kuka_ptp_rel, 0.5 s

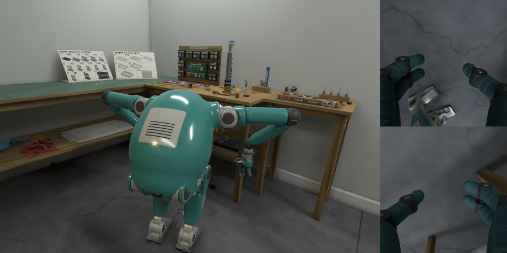R joints 41 103 -53 138 44 -49 41, 299 -359 321, -1 0 -100, 84 54 -1, 55, tips 0 -37 145, 12 36 147, -12 35 147. L joints 31 102 -41 137 -135 49 39, 303 362 320, 0 0 -100, 84 -54 0, 54, tips 0 36 146, 12 -35 147, -12 -35 147. Torso joints 80. Base. Camera -993 -399 1074, 90 29 -32, 32 -95 3

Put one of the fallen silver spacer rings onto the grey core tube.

R: PTP_REL {A1 -11.96, A2 -0.60, A3 12.55, A4 0.42, A5 -1.46, A6 -0.60, A7 0.23}
R: GRIP(55.8)
L: PTP_REL {A1 -14.48, A2 -2.11, A3 15.61, A4 0.15, A5 -1.10, A6 1.41, A7 -0.91}
L: GRIP(54.3)
SET_torso({t1 -39.9})
